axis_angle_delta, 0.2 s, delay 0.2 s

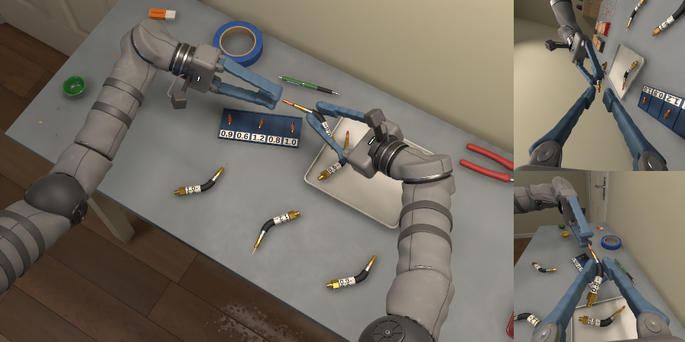R 754 2 152, 21 91 -35, 97 -16 18, 13. L 737 95 164, 24 -94 -25, -11 23 -97, 16. Camera 233 -225 1177, 32 24 -92, 53 -85 -3

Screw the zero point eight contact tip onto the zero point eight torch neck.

right position: 0.0 0.0 0.0; gripper: 0.0
left position: 0.4 -1.7 -0.4; rotation: -0.46 0.23 -0.86 1.6
